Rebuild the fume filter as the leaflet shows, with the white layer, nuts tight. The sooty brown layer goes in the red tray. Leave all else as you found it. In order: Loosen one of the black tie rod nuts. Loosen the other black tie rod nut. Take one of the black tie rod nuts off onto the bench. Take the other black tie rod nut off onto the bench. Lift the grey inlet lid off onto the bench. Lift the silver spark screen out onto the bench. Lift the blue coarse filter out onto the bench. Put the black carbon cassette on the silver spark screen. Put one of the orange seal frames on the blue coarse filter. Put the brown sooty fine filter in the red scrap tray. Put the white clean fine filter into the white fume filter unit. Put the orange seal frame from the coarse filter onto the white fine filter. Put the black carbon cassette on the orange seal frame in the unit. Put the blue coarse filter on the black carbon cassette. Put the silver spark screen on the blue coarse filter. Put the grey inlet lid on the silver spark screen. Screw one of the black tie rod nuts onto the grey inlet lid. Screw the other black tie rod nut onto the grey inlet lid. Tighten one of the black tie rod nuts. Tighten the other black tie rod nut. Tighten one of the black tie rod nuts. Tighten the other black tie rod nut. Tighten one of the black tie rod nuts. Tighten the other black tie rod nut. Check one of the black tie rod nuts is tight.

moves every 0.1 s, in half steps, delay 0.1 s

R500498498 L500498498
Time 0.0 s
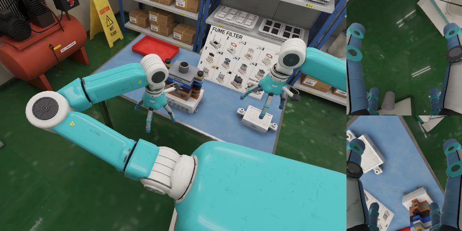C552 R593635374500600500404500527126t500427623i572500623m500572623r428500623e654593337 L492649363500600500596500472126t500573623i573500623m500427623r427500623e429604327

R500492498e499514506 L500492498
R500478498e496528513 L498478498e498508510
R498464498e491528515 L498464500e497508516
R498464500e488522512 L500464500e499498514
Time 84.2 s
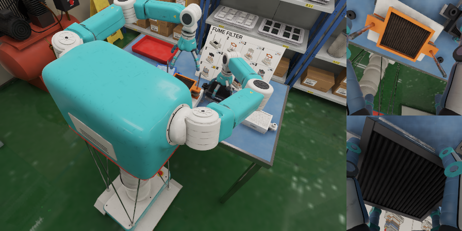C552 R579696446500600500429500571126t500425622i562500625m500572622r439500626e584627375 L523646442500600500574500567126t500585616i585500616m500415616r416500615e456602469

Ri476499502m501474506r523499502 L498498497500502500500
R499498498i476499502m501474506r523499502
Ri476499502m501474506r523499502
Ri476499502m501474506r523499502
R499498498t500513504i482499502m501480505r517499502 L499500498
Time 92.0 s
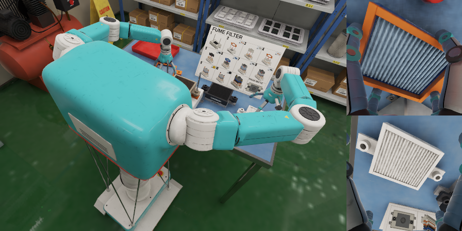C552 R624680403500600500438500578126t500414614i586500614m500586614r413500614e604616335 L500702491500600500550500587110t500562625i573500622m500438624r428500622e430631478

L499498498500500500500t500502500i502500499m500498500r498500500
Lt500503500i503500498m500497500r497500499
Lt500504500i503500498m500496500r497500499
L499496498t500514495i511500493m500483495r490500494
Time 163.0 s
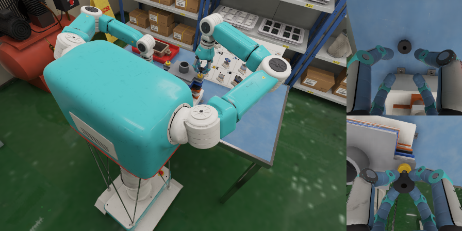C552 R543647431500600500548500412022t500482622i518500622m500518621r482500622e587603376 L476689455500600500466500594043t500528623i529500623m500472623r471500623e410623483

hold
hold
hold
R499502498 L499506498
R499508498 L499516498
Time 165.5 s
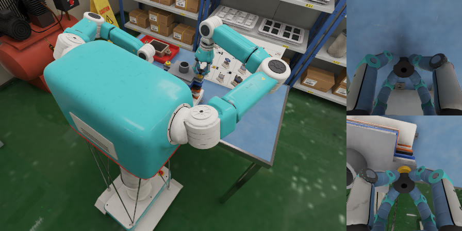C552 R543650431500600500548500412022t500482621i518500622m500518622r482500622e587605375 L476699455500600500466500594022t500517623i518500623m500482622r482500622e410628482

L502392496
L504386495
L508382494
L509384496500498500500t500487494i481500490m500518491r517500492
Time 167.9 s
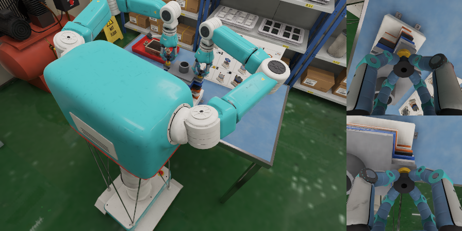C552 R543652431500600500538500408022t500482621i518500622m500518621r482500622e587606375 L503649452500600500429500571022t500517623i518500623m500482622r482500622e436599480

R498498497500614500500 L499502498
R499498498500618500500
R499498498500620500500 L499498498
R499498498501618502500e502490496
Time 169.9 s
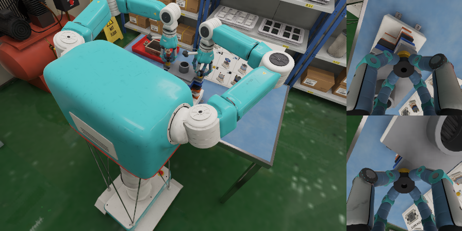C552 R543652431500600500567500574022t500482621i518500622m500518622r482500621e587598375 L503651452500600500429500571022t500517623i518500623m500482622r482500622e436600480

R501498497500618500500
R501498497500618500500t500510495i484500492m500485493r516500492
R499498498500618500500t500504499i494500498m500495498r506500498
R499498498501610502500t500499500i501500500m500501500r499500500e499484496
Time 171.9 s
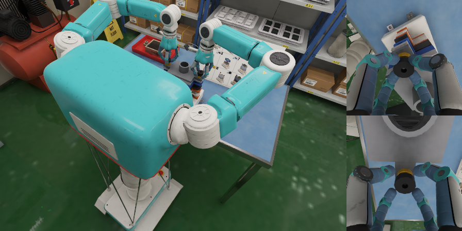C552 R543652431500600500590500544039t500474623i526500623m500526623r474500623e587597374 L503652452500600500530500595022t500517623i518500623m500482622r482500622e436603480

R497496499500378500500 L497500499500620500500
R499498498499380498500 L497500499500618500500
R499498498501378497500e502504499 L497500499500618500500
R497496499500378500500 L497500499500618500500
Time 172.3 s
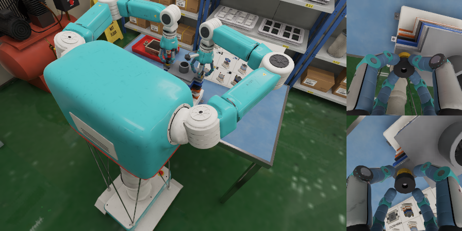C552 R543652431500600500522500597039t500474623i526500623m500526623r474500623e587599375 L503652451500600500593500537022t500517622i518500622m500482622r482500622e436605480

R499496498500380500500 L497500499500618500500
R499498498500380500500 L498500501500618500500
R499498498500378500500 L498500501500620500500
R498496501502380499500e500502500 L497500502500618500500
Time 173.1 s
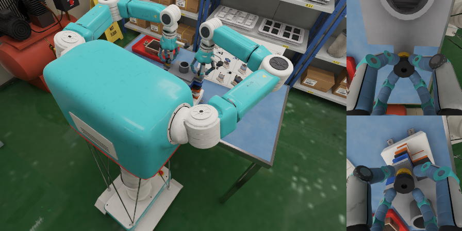C552 R543652431500600500400500502039t500474623i526500623m500526623r474500623e587601375 L503652451500600500521500402022t500517623i518500622m500482622r482500622e437607480

R500498500500380500500 L498500501500618500500
R502498499502380499500 L498500501500618500500
R500496500502378499500 L498500501500618500500
R499496498500378500500 L498500501500618500500
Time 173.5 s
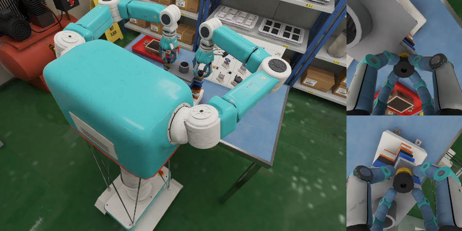C552 R543652431500600500436500423039t500474623i526500623m500526623r474500623e587604375 L503652451500600500439500421022t500517622i518500623m500482622r482500622e436608480

R499498498499378498500t500503500i496500500m500496500r504500500e498500501 L498500501500618500500t500488494i483500492m500517492r516500492
R497498499500380500500t500504500i495500500r505500500 L498500501502618499500t500496498i494500498m500506498r506500498
R500496500500388500500t500504500m500496500r505500500 L500500500502610499500t500501500i501500500m500499500r499500500
R500498500500430500500t500504500i495500500m500496500r505500500 L500500500500570500500t500502500i502500500m500498500r498500500
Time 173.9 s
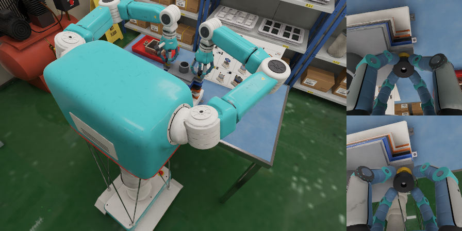C552 R542652431500600500520500402035t500476623i524500623m500524623r476500623e587605375 L503652451500600500400500496023t500517623i518500623m500481623r482500622e437609480

R499498498502484499500t500504500i495500500m500496500r505500500 L500500500500518500500t500503500i503500500m500497500r497500500
R499498498502546499500t500504500m500496500 L499500498501454502500t500504500i503500500m500496500r496500500
R499496498500592500500t500503499i495500498m500495498r505500498 L499498498501406502500t500507500i506500500m500494500r494500501
R499496498500616500500t500509496i486500493m500487494r514500493e498494501 L499496498500384500500
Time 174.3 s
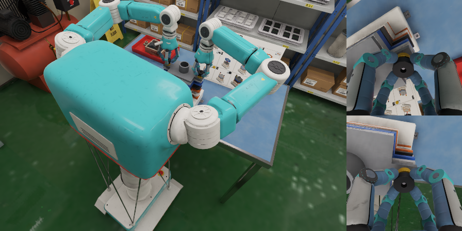C552 R543652431500600500536500407027t500480623i520500624m500520623r481500624e587606375 L503653452500600500401500512029t500521623i522500623m500478623r479500622e437609480

R499498498500622500500t500514492i478500487m500480488r522500487 L499496498500380500500r496500501
R499496498501620502500t500515492i478500487m500480489r523500487e501490497 L499496498500380500500
R499496498501622502500m500480489 L499498498500378500500
R499496498500622500500 L499498498500378500500
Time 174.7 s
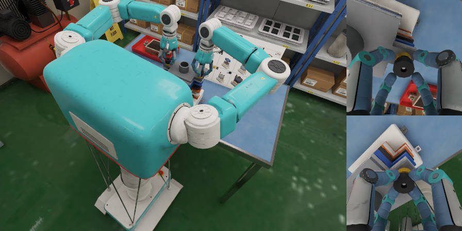C552 R543652431500600500452500412022t500482622i518500622m500517622r482500622e587604375 L503653452500600500426500432040t500527623i527500623m500474623r474500623e437608480

R499494498500622500500 L499496498500378500500
R501494497500622500500e501486497 L499496498500378500500
R501494497500624500500 L499496498500376500500
R501496497498624501500 L498496497500378500500
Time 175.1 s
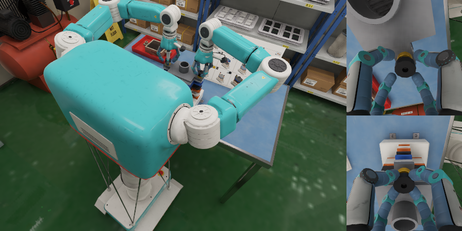C552 R542652431500600500402500482022t500482622i518500622m500517622r482500622e587603375 L503653452500600500507500400040t500527623i527500623m500473623r474500623e436607480

R501496497499622503500 L498496497500378500500
R501494497500622500500 L499498498501378502500
R501494497500622500500e501488497 L499498498501378502500
R501496497500622500500 L501496497500378500500
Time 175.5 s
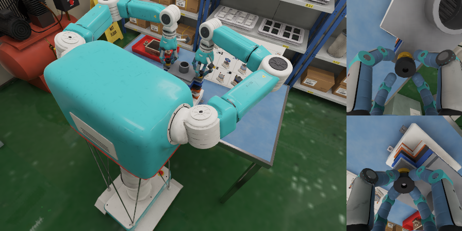C552 R543652431500600500425500566022t500482622i518500622m500518622r482500622e587602375 L503653452500600500583500444040t500527623i527500623m500473623r474500623e436606480

R499496496500622500500 L499496496502378499500
R499496496500622500500 L499496498500378500500
R499494496500622500500e499486498 L499496498500378500500
R498494497498622501500 L499496498500378500500
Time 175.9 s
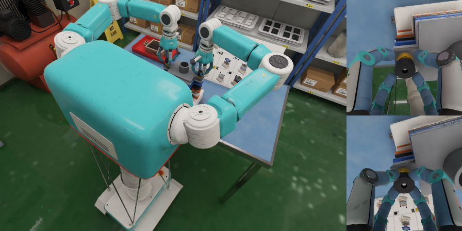C552 R543652431500600500505500600022t500482622i518500622m500518622r482500622e587600375 L503653452500600500596500529040t500527623i527500623m500473623r474500623e436605480

R498496497501622502500 L499496496500378500500
R498496497501622502500 L499498496500378500500
R498494497500622500500e497484499 L498498497500378500500
R499494498500622500500 L497496499500378500500
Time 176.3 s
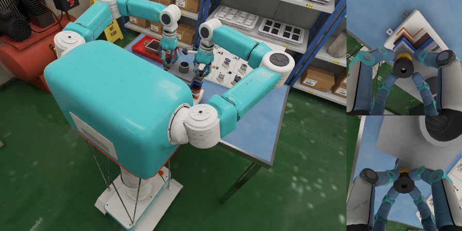C552 R543652431500600500581500559022t500482622i518500622m500518622r482500622e587598375 L503653452500600500537500593040t500527623i527500623m500473623r474500623e436603480

R499494498500622500500t500511495i483500492m500485493r517500492 L499496498500380500500t500497500i496500500m500503500r504500500
R498494497501622502500t500504499i494500498m500495498r506500498 L499496498500378500500t500490500i495500500m500509500r505500500
R499496498500614500500t500499500i501500500m500501500r499500500e499484496 L499496498498386501500t500493500i495500500m500504500r505500500
R499496498500572500500t500498500i502500500m500502500r498500500 L499496498500428500500i495500500m500505500r505500500
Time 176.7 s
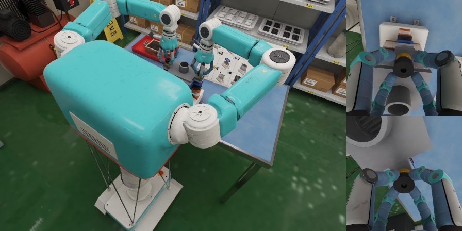C552 R543652431500600500596500473023t500481622i518500623m500518622r482500623e586595374 L503653452500600500451500587034t500523623i524500623m500476623r476500623e436602480

R499496498500528500500t500497499i503500499m500503499r497500499 L499498498500472500500t500497500i495500500m500504500r505500500
Rt500496499i504500499m500504499r496500499 L499498498t500497499i495500498m500505498r505500498
Rt500495500i505500500m500505500r494500500 Lt500490495i486500493m500514493r513500493
Rt500496501i505500501m500505501 Lt500485492i478500488m500522488r521500488
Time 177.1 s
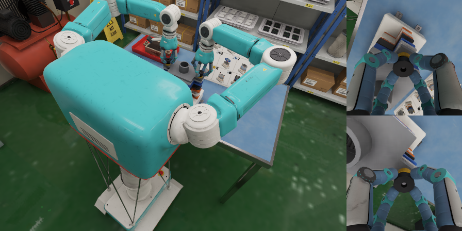C552 R543652431500600500583500444030t500478622i521500622m500521621r479500622e586593374 L503652452500600500425500566026t500519623i521500624m500479623r481500623e436601480

R499498498500476500500 L499498498500522500500t500489495i485500492m500516492r514500493
R499498498500430500500m500502501 L499496498500564500500
R499498498502394499500 L499496498500598500500
R499496498502380499500t500499500 L499496498502612499500
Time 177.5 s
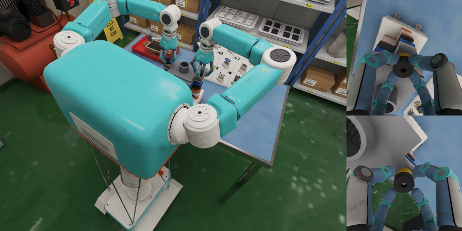C552 R543652431500600500593500464038t500474623i526500623m500525622r474500623e586594374 L503653452500600500441500581023t500517622i519500622m500481622r482500622e436602480

R498496497500378500500e499508503 L497496499502614499500
R498498497499378498500m500501500 L497496499500614500500
R499498498501378497500 L497496499500614500500t500489495i485500493m500517492r515500493
R497498499500378500500 L497496499500614500500t500488493i482500491m500519490r517500491
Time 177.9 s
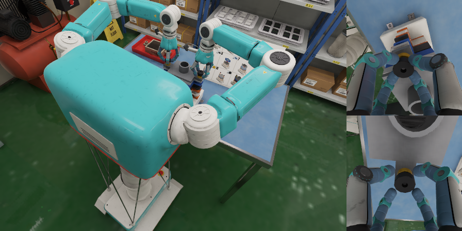C552 R543652431500600500587500549040t500473623i526500623m500526623r474500623e587597374 L503653452500600500519500598023t500517622i519500622m500481622r482500622e436603480

R497496499500380500500 L497496499502612499500t500486492i480500489m500521488r519500489
R499498498500378500500e502504499 L497496499500614500500t500485492m500522488r521500489
R499496498502378499500 L496496501500612500500i480500489
R499496498502378499500 L496496501500612500500r520500489
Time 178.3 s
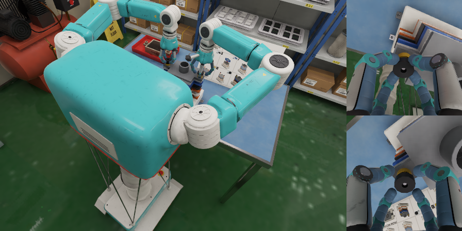C552 R543652431500600500516500599040t500473623i526500623m500527623r474500623e587599375 L503653451500600500586500552023t500517622i519500622m500481622r482500622e436605480

R497498499499378498500 L497496502502612499500
R497498499499378498500 L497496502502614499500
R497496499500380500500 L497496502500612500500
R499498498500378500500e502504499 L498496501500612500500
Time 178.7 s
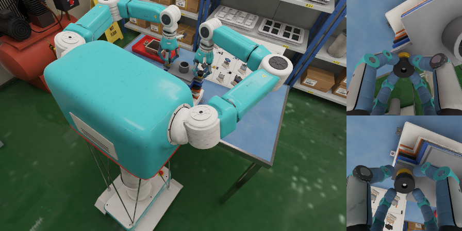C552 R543652431500600500432500574040t500473623i526500623m500527623r474500623e587601375 L503653451500600500596500471023t500517622i519500622m500481622r482500622e436607480

R499498498502378499500 L498496501502614499500
R499498498502378499500 L498496501502614499500
R499498498500378500500 L499496503500614500500
R500498500499378498500 L499496503500612500500
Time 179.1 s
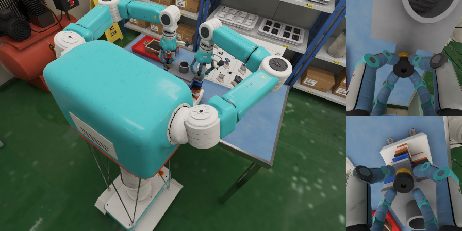C552 R543652431500600500400500493040t500473623i526500623m500527623r474500623e587603375 L503653451500600500543500410023t500517622i519500622m500481622r482500622e437608480

R498496501502378499500e500502500 L499496503502612499500
R499496498502380499500 L499496503502612499500e500498500
R499498498500378500500 L499496503500614500500
R500498500500378500500 L500496500500612500500
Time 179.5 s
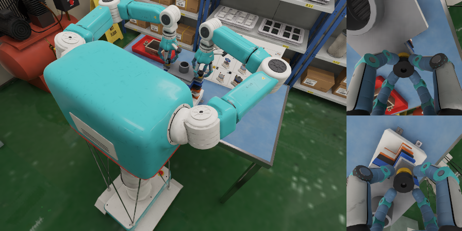C552 R543652431500600500443500418040t500473623i526500623m500527623r474500623e587604375 L503653451500600500462500407023t500517622i519500622m500481622r482500622e437608480

R500498500500378500500t500507500i495500500m500493500r504500500 L500496500500612500500
R499498498502378499500t500510500m500490500e500500500 L500496500500614500500
R499498498502402499500t500504500i495500500m500496500 L500496500500614500500t500491496i488500495m500513494r511500495
R499496498500448500500t500504500i495500500m500495500r504500500 L500496500499612498500t500499500i499500500m500501500r501500500
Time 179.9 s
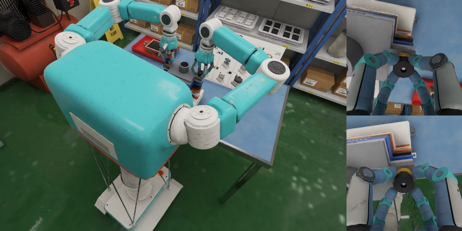C552 R543652431500600500529500404031t500479623i523500623m500522623r476500623e587606375 L503653451500600500406500465023t500517622i519500622m500481622r483500622e437609480

Rt500499500i495500500r504500500 L500496500499592498500t500501500i501500500m500499500r499500500
R499498498500500500500 L499498498502548499500t500503500i502500500m500498500r497500500
R499498498500524500500t500503499i497500499m500497499 L499498498503490501500t500503499i503500499m500497499r496500499
R499498498500570500500t500510495i488500494m500488494r510500495 L499498498500432500500t500506500i505500500m500495500r494500500
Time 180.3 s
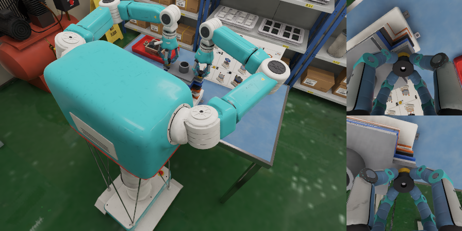C552 R543652431500600500550500413027t500479623i519500624m500519623r479500623e587605375 L503653452500600500404500526027t500520623i521500623m500479623r481500622e437610480

R499498498500606500500t500516493i479500489m500479489r519500490 L499498498500396500500i505500500m500495500
R499496498500618500500t500517491i477500486m500477486r523500487 L499498498500382500500t500504501i503500501r496500501
R499496498500622500500t500512495i484500492m500483492r515500493e498492501 L498496497500378500500m500498501r497500501
R499496498500622500500t500511495i485500492m500484492 L499496498500378500500
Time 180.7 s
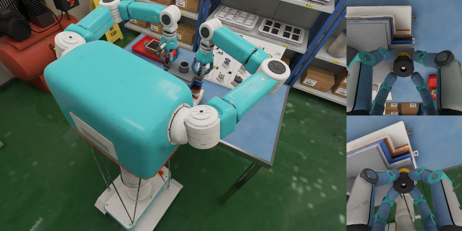C552 R543652431500600500486500401022t500482622i517500622m500517622r481500622e587605375 L503653452500600500407500463037t500525623i526500623m500475622r476500622e437609480

R499496498500622500500 L499498498500378500500t500501500
R499496498500624500500e500490500 L499498498500378500500e498500501
R499496498500624500500 L499496498500378500500
R499496498500622500500 L499496498500378500500
